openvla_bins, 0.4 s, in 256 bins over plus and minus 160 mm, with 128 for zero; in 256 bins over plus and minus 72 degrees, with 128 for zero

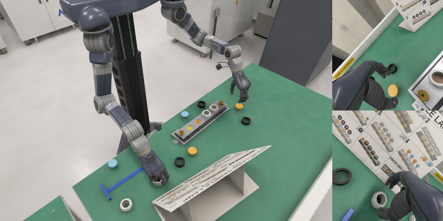R -34 273 916, 3 69 72, 67 52 -53, 60, tips 15 10 124, 24 84 125, 7 84 125, -10 40 66, -21 39 60. L 384 -77 1174, 3 69 72, -45 -64 63, 59, tips 15 -10 124, 24 -84 125, 6 -84 125, -10 -40 66, -21 -39 59. Base. Camera 906, -3 -69 -72

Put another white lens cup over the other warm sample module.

127 132 131 128 128 128 159 128 128 128 128 128 128 128 128 128 128 128 128 128 128 128 128 128 128 128 128 128 156 128 128 128 128 128 128 128 128 128 128 128 128 128 128 128 128 128 128
